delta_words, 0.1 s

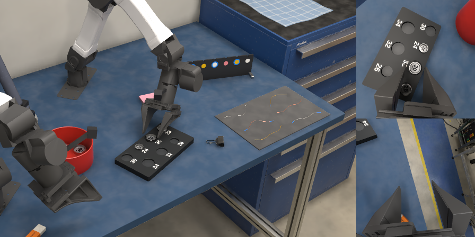R -141 950 998, 56 83 -2, 51 -36 -78, 75. L -11 1044 1350, -19 85 -49, -93 0 36, 44. Camera 1931, 4 59 81, 100 -6 0

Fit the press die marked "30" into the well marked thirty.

R right 0 L down 4 tipaway 0
